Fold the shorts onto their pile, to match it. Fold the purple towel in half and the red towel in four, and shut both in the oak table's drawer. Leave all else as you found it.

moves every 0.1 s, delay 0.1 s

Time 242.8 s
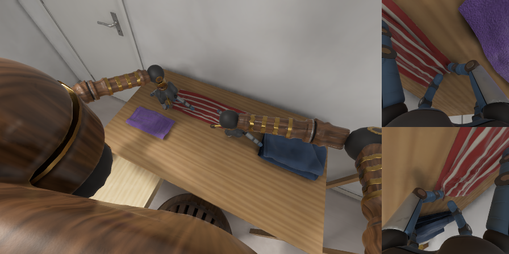C559 R569699367540584537562445556022t500479679i646500657m500521679r355500658e629607295 L472701413516597519459524412024t500522679i646500657m500478679r354500657e378613337 E526559

hold
hold
R497498496 L500496497
R494495493 L499493495
R492492489 L497490493
R491490487e497499503 L497487491
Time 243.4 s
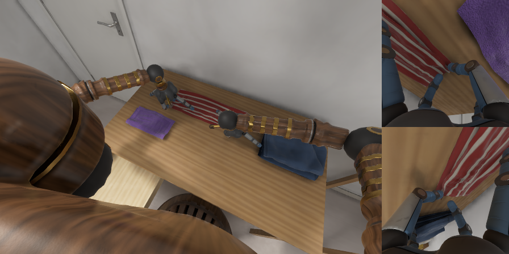C559 R567697365540584537562445557022t500479679i646500657m500521679r355500658e628607295 L471699412516597519459524412024t500522679i646500658m500478679r354500657e378612337 E526559

R490487487e498496504 L497484490
R490484487e498496504 L497482491
R491482486e498496503 L497481492
R492481487e499496503 L498481493
R494481489e499495503 L498482494
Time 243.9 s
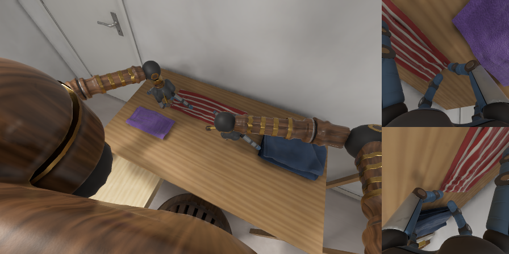C559 R561689358540584537562445556022t500479679i646500657m500521679r354500658e628606297 L469690407516597519459524412024t500522679i646500658m500478679r354500657e374609335 E526559

R495482490e499495503 L498483495
R497485492e499495503 L499486496
R498489494 L500490497
R499493497 L500494498
hold
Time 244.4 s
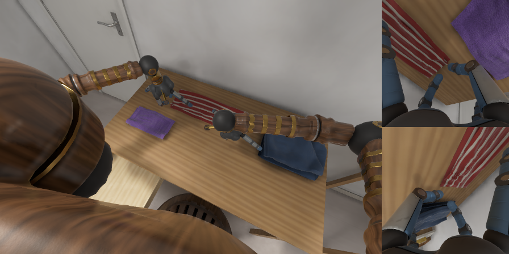C559 R559681354540584537562445557022t500479679i646500657m500521679r354500658e629603298 L469683406516597519459524412024t500522679i646500658m500478679r354500657e371605334 E526559

R501500499
hold
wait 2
R500499500500498500500t500494500m500505500
R499499502499495500500t500489500m500511500
R498499503497492499500
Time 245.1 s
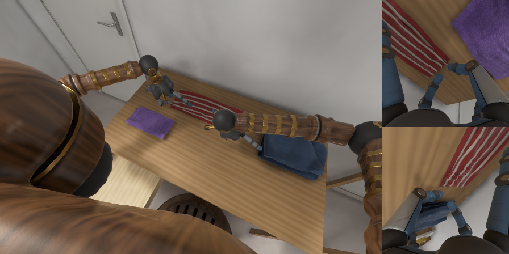C559 R559681354540584538561445557024t500478679i646500657m500522679r354500658e629602298 L469683406516597519459524412024t500522679i646500658m500478679r354500657e371605334 E526559

R497499505496489499500
R496499506496487500500
R496499506495487500500e503486503
R496499507495486500500e502485504
R496499507495486499500e503487503
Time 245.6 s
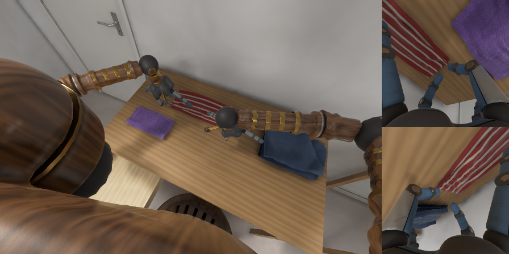C559 R557682358533586539547449573044t500469679i646500657m500532679r354500658e630597299 L469683406516597519459524412024t500522679i646500658m500478679r354500657e371605334 E526559

R496499506495486499500e502488503
R496499507495486500500e503487502
R496499507495486500500e502488502
R497499507495486500500e501489502
R496499507495486500500e500489503
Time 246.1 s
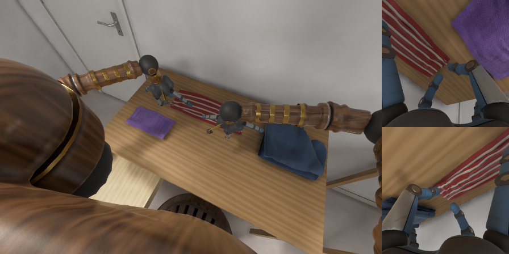C559 R554682362524589538524457587044t500469679i646500657m500532679r354500658e631590301 L469683406516597519459524412024t500522679i646500658m500478679r354500657e371605334 E526559

R496499507496486500500e499490503
R496499507496486500500e499490503
R496500507495486500500
R496499507495486499500
R496499507495487499500
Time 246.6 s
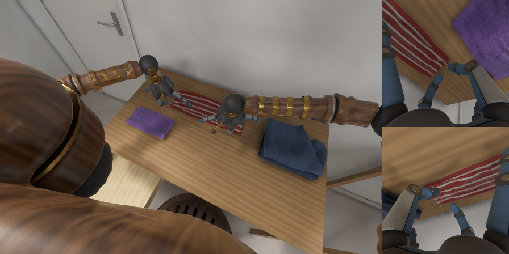C559 R551682367515593535499465594044t500469679i646500657m500532679r354500658e631584302 L469683406516597519459524412024t500522679i646500658m500478679r354500657e371605334 E526559

R495499506495486500500
R496499507495486500500e496490505
R496499507495486500500
R496499508495486500500
R496499507495486499500
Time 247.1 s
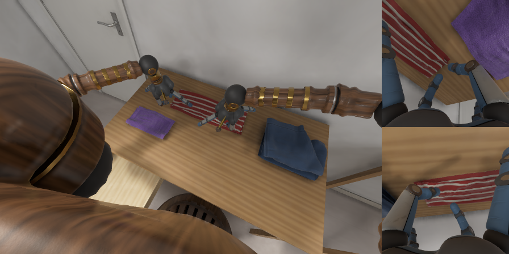C559 R548682371508596528473475593044t500469679i646500657m500532679r354500658e629578305 L469683406516597519459524412024t500522679i646500658m500478679r354500657e371605334 E526559

R496499507495487499500
R495499507496487500500
R496499507496486500500e491495507
R496499507495486499500
R495499508495486499500
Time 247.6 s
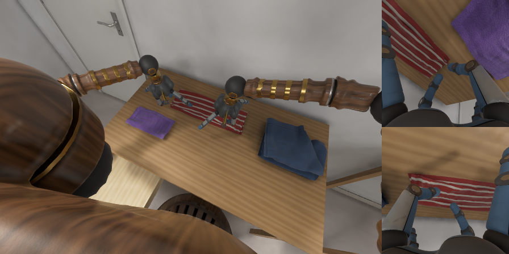C559 R545682375503598521448483584044t500469679i646500657m500532679r354500658e626576307 L469683405516597519459524412024t500522679i646500658m500478679r354500657e371605334 E526559

R495499507495486500500
R496499507495486500500
R496499507495486499500
R496499507495486499500e485501509
R495500507496486499500e486501508
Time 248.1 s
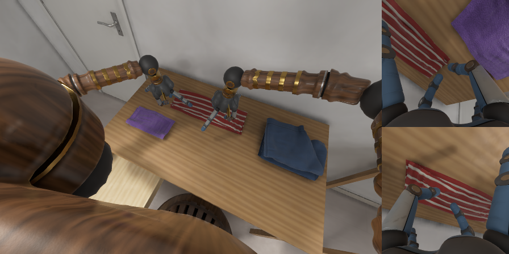C559 R543682380500599511427492568044t500469679i646500657m500532679r354500658e620575311 L469683405516597519459524412024t500522679i646500658m500478679r354500657e371605334 E526559

R495500507496487499500e485503508
R495499506496488500500e485503508
R497499506496489500500
R498499504497491499500
R498499502498494499500
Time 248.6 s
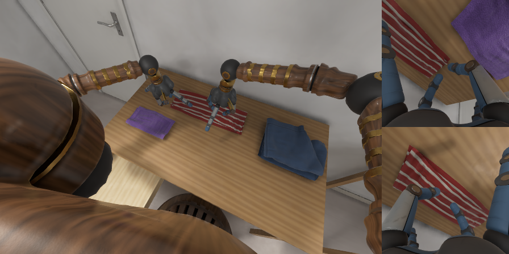C560 R540682384499600502413498549044t500469679i646500657m500532679r354500658e613576315 L469683405516597519459524412024t500522679i646500658m500478679r354500657e371605334 E526559

R499499501
hold
hold
hold
R502499499
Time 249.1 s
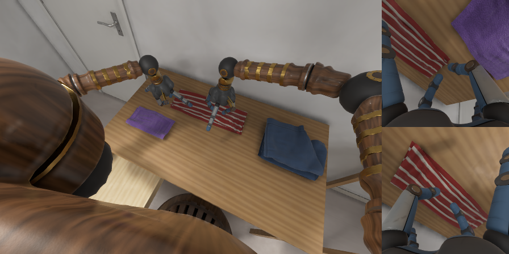C560 R539682385500600500410500544044t500469679i646500657m500532679r354500658e611576316 L469683405516597519459524412024t500522679i646500658m500478679r354500657e371605334 E526559

B500500501
R503499498 B500500502
R504499497 B500500503
R506499497500501500500 B500500504
R507499497 B500500506
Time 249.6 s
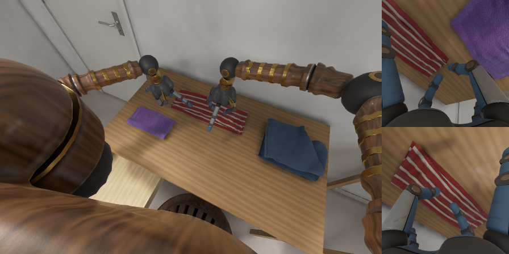C560 R541682384500600500410500544044t500469679i646500657m500532679r354500658e612576315 L469683405516597519459524412024t500522679i646500658m500478679r354500657e371605334 E526559

R508499497500501500500 B500500507
R509499496500502500500 B500500508
R510499496500502500500 B500500508
R511499496500502500500 B500500509
R512499495500502500500 B500500511
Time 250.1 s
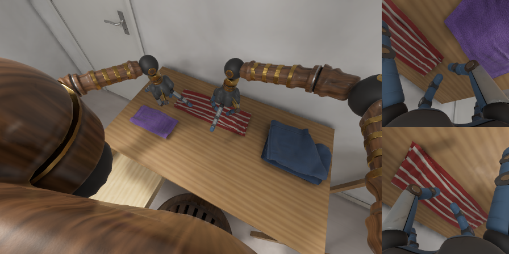C560 R546682383500600500412500547044t500469679i646500657m500532679r354500658e616576313 L469683405516597519459524412024t500522679i646500658m500478679r354500657e371605334 E526559

R513499494500502500500e507499496 B500500512
R514499494500503500500e507497496 B500500512
R516499494500503500500 B500500513
R517499493500503500500 B500500515
R517499492500503500500 B500500516
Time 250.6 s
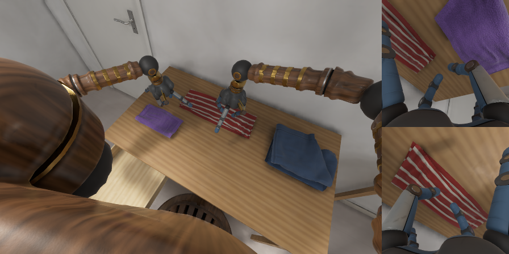C559 R553683381500600500414500551044t500469679i646500657m500532679r354500658e621576310 L469684405516597519459524412024t500522679i646500658m500478679r354500657e372605334 E526559

R519499492500503500500 B500500516
R519500491500503500500e512498492 B500500516
R519500491500504500500 B500500518
R520499491500504500500 B500500519
R521498490500504500500 B500500519
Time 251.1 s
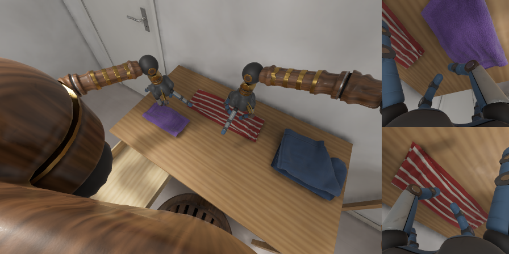C560 R563682377500600500418500557044t500469679i646500657m500532679r354500658e629574304 L468683405516597519459524412024t500522679i646500658m500478679r354500657e372605335 E526559

R522499489500504500500 B500500519
R522499488500504500500e514497488 B500500521
R522499488500504500500e513495489 B500500522
R523499488500504500500 B500500522
R523500486499505500500 B500500522
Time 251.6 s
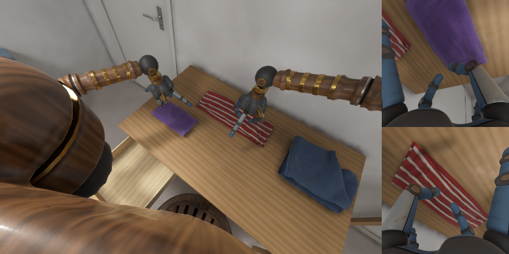C559 R575682371500600501422499563044t500469679i646500657m500532679r354500658e638572297 L468683405516597519459524412024t500522679i646500658m500478679r354500657e372604335 E526559

R524499485500505500500 B500500522
R524499484500504500500 B500500523
R524499484500505500500e514497484 B500500523
R523499484500505500500e513494485 B500500524
R524499484500505500500 L500499499 B500500524
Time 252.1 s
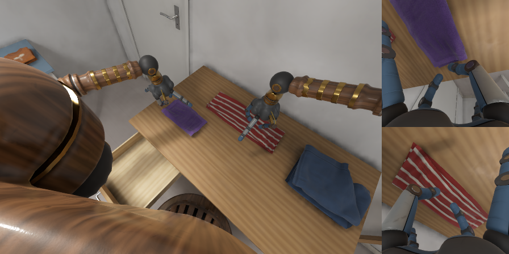C559 R588683363500600501429499570044t500469679i646500657m500532679r354500658e648572287 L468683406516597519459524412024t500522679i646500658m500478679r354500657e372605335 E526559

R524500483499505500500 B500500525
R524499482499505500500 B500500525
R523500481500505500500 B500500525
R523500481500505500500e512495482 B500500524
R523499481500505500500 B500500524
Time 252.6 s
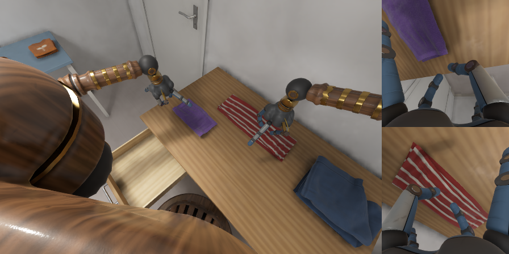C559 R601682354500600500436499577044t500469679i646500657m500532679r354500658e656570275 L468683406516597519459524412024t500522679i646500658m500478679r354500657e372605335 E526559

R522499480500505500500 B500500525
R522500480500505500500 B500500525
R521499480500505500500 B500500525
R521499479500505500500e509496481 B500500524
R520500478500504500500e509495480 B500500524
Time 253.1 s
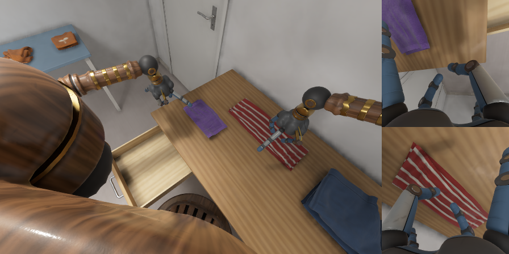C559 R613682344500600501443499582044t500469679i646500657m500532679r354500658e663567263 L468683406516597519459524412024t500522679i646500658m500478679r354500657e372605335 E526559

R520500479500505500500e509496479 B500500524
R519499479499505500500 B500500524
R519499479499504500500 B500500523
R518500478500504500500 B500500523
R517500479500505500500 B500500523
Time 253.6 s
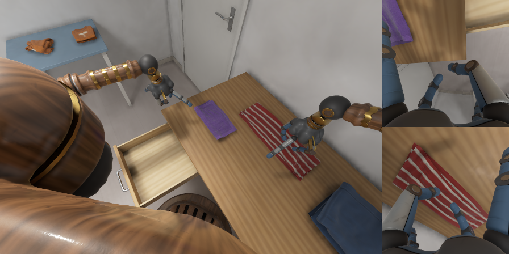C559 R623682333500600500451500587044t500469679i646500657m500532679r354500658e668564250 L468683406516597519459524412024t500522679i646500658m500478679r354500657e371604335 E526559

R516499479500505500500 B500500522
R516499479500504500500e505496480 B500500521
R515500479500504500500e504495482 B500500521
R514500480500504500500e503496484 B500500521
R513500481500504500500 B500500520
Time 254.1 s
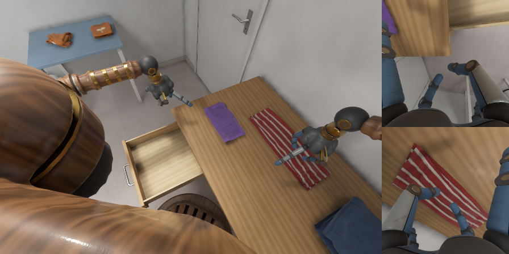C559 R632682322500600501458499591044t500469679i646500657m500532679r354500658e671563238 L468683406516597519459524412024t500522679i646500658m500478679r354500657e371605335 E526559

R512499481500504500500 B500500519
R512499481500504500500 B500500518
R511499482500504500500 B500500518
R510500483500503500500 B500500517
R510500483500503500500 B500500516
